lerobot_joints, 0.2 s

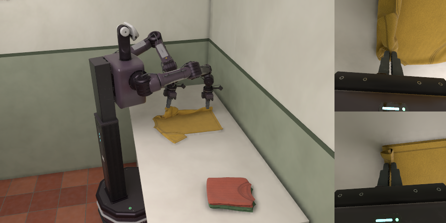R joints 100 9 -123 62 -66 23 -16, 598 -100 46, 0 0 -100, -33 -94 0, 4. L joints 113 1 -109 108 -65 27 9, 309 -51 108, -18 4 -98, -15 -99 -2, 4. Torso joints 682. Base. Camera -507 -1662 1087, 39 78 -49, 89 -46 -2
{"right_j1.pos": 100.2, "right_j2.pos": 9.5, "right_j3.pos": -123.4, "right_j4.pos": 62.2, "right_j5.pos": -65.7, "right_j6.pos": 23.3, "right_j7.pos": -15.9, "right_grip.pos": 3, "left_j1.pos": 112.9, "left_j2.pos": 0.8, "left_j3.pos": -108.6, "left_j4.pos": 108.4, "left_j5.pos": -65.0, "left_j6.pos": 26.8, "left_j7.pos": 8.7, "left_grip.pos": 3, "t1.pos": 682.5, "forward.pos": 0.0, "left.pos": 0.0, "turn_left.pos": 0.0}

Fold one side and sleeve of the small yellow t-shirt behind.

{"right_j1.pos": 99.9, "right_j2.pos": 8.2, "right_j3.pos": -123.5, "right_j4.pos": 60.6, "right_j5.pos": -65.8, "right_j6.pos": 23.8, "right_j7.pos": -16.1, "right_grip.pos": 0, "left_j1.pos": 113.7, "left_j2.pos": 2.4, "left_j3.pos": -109.6, "left_j4.pos": 107.5, "left_j5.pos": -65.7, "left_j6.pos": 30.6, "left_j7.pos": 3.8, "left_grip.pos": 5, "t1.pos": 682.5, "forward.pos": 0.0, "left.pos": 0.0, "turn_left.pos": 0.0}
